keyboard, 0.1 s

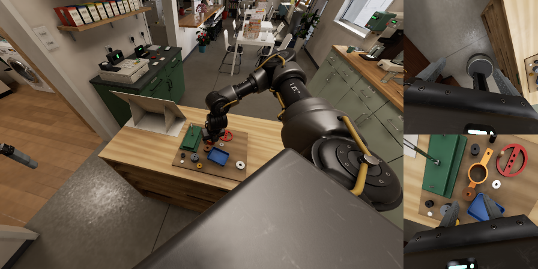R 47 588 463, -7 96 28, 96 -1 28, 56. L -542 352 154, 0 100 0, 82 0 57, 110. Head -35 49. Camera 713, 0 76 65, 100 0 0

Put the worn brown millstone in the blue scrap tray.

R> a3 f9 w2 k3 q2 l1
